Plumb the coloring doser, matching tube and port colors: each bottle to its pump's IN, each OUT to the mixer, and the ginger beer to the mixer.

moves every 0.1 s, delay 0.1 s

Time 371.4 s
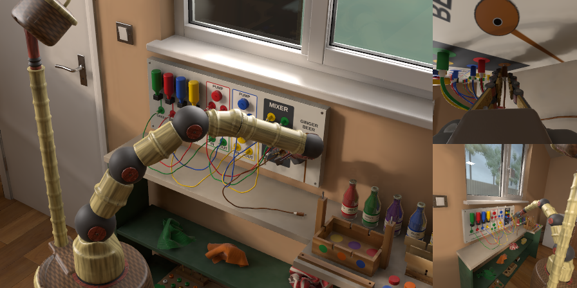C530 R559793738472556578553577464013e482720660

hold
hold
hold
hold
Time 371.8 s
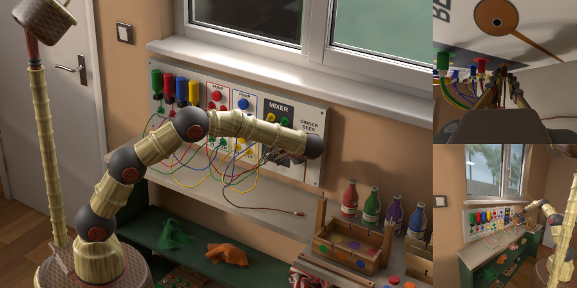C530 R559793738472556578553577464012e482720660

R499500501501502499500
R498500502504504496500
R499501502505505495500
R500500503503503498500
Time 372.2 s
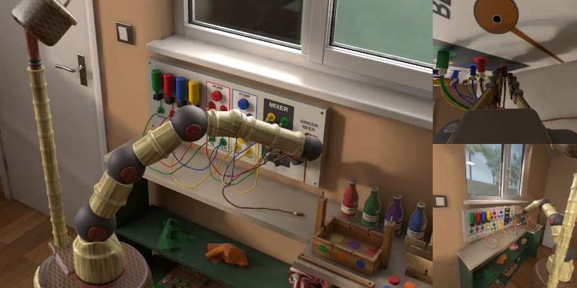C530 R559794738477554581554576465012e479718658

R502499504502501501500
R504498507
R505499509502501501500
R506499510502502501500
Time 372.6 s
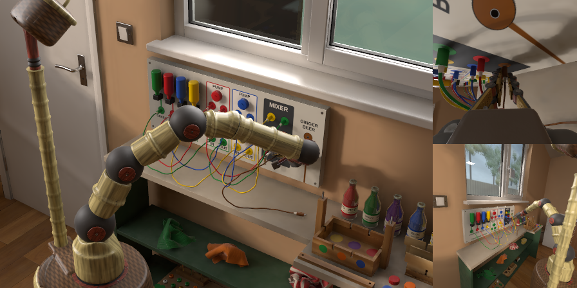C530 R559794739477551583553578466012e481720659

R507499512503502502500
R508499513503503502500
R507499513504503502500
R508500513504504503500
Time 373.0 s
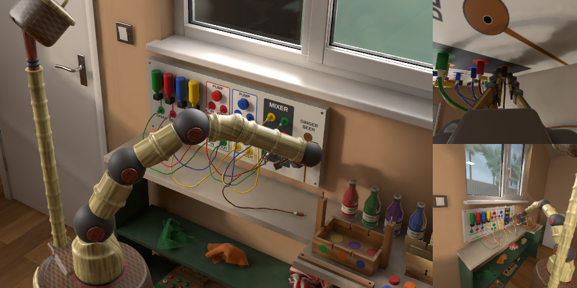C530 R560794740474548584549581469012e484723660

R506499510504504502500
R503499504
R500499501
R499499499
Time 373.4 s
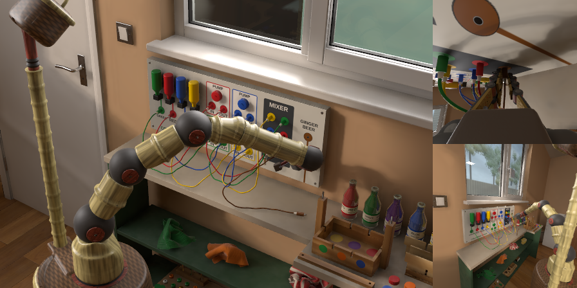C530 R560794740474544586546584471012e484723659

R498499499
hold
R498499499500501500500
hold
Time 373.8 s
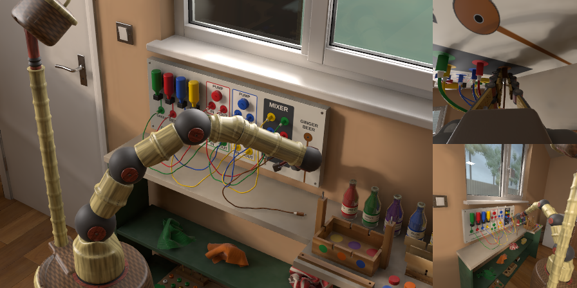C530 R560794740475543587546584471012e483722658

hold
R499499498500500500510
R499499498500500500508
hold
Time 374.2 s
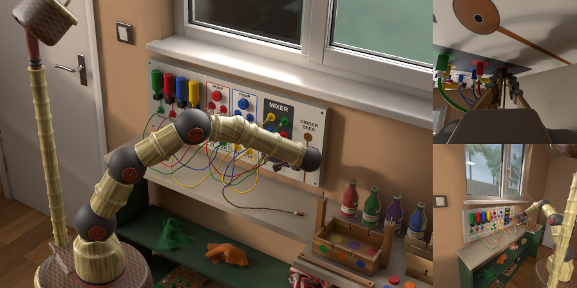C530 R560794740475543587546584471013e483722658

hold
hold
hold
R498497497
R497494487
